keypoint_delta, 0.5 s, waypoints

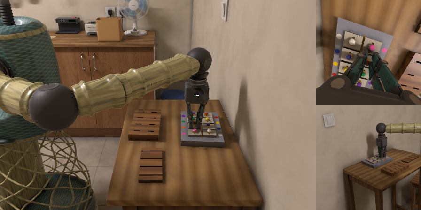R 133 511 891, 0 100 0, -100 0 7, 14. Camera 571, 0 45 89, 100 0 0

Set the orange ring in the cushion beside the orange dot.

R500508500495500500506500499
